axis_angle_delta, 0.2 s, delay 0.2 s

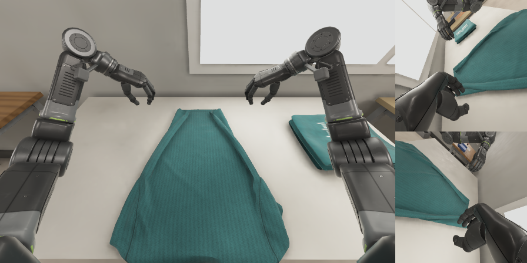R 566 -230 992, 9 0 -100, 17 98 1, 28, tips 15 25 124, 21 68 126, 4 69 125, -13 68 121, -28 70 109. L 567 209 991, 8 -1 -100, -18 98 -2, 28, tips 15 -25 124, 21 -68 125, 4 -68 125, -13 -69 122, -27 -71 109. Base. Head 0 42. Camera 132 0 1308, 66 0 -75, 0 -100 0

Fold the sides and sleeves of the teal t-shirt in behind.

right position: 0.0 0.1 0.0; gripper: 2.9; thumb: 0.0 0.0 0.0; index: 0.0 0.0 0.0; middle: 0.0 0.0 0.0; ring: 0.0 0.0 0.0; little: 0.0 0.0 0.0
left position: 0.0 0.0 0.0; gripper: 2.8; thumb: 0.0 0.0 0.0; index: 0.0 -0.1 0.0; middle: 0.0 0.0 0.0; ring: 0.0 0.0 0.0; little: 0.0 -0.1 0.0
base: -4.8 -0.2 -0.1
